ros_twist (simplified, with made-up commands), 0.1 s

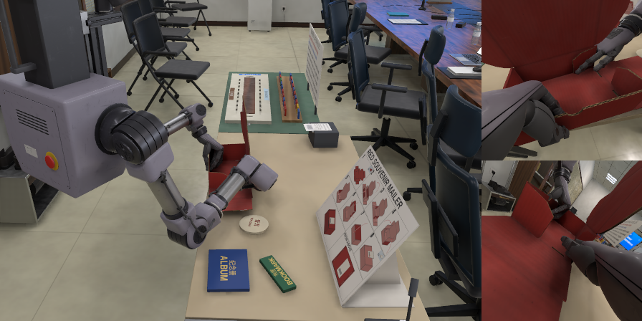R 568 -191 765, 17 14 -98, 70 68 22, 37, tips 55 104 74, 30 142 98, 5 168 76, -20 142 101, -44 122 85. L 604 24 802, -39 -18 -90, -69 70 16, 0, tips 9 -31 125, 20 -40 121, 5 -44 121, -11 -45 118, -28 -48 109. Base. Camera -587 -957 1664, 72 51 -47, 58 -81 1

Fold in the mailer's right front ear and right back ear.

right_twist: {linear: {x: 0.000, y: 0.000, z: 0.000}, angular: {x: 0.00, y: 0.00, z: 0.00}}
right_gripper: {position: 0.036}
right_thumb: {thumb_x: 0.000, thumb_y: 0.000, thumb_z: 0.000}
right_index: {index_x: 0.000, index_y: 0.000, index_z: 0.000}
right_middle: {middle_x: 0.000, middle_y: -0.013, middle_z: 0.040}
right_ring: {ring_x: 0.000, ring_y: 0.000, ring_z: 0.000}
right_little: {little_x: 0.000, little_y: 0.000, little_z: 0.000}
left_twist: {linear: {x: 0.000, y: 0.000, z: 0.000}, angular: {x: 0.00, y: 0.00, z: 0.00}}
left_gripper: {position: 0.000}
left_thumb: {thumb_x: 0.000, thumb_y: 0.000, thumb_z: 0.000}
left_index: {index_x: 0.000, index_y: 0.000, index_z: 0.000}
left_middle: {middle_x: 0.000, middle_y: 0.000, middle_z: 0.000}
left_ring: {ring_x: -0.005, ring_y: -0.012, ring_z: 0.001}
left_little: {little_x: 0.000, little_y: 0.000, little_z: 0.000}
cmd_vel: {linear: {x: -0.002, y: 0.005}, angular: {z: 0.01}}
